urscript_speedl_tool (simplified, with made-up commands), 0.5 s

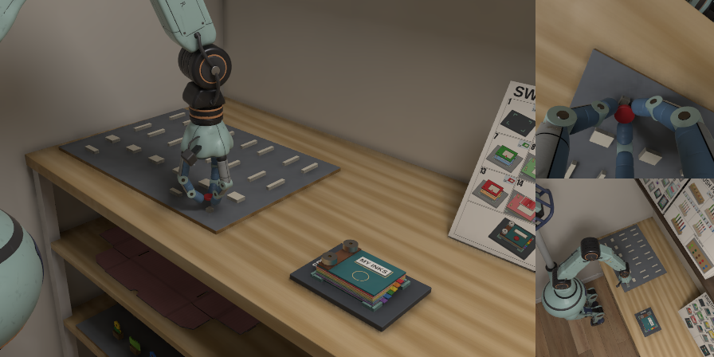R -99 534 1003, 1 100 0, -71 1 70, 18, tips 0 -17 147, 14 9 146, -15 9 146. Base. Camera 580, 1 44 90, 100 -2 0

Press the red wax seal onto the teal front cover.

speedl(in_tool([-0.001, -0.098, -0.054, 0.00, 0.00, 0.00]), a=5)
rq_move(248)
set_thumb([0.000, 0.000, 0.000])
set_index([0.000, 0.000, 0.000])
set_middle([0.000, 0.000, 0.000])
set_base([0.000, 0.000, 0.000])
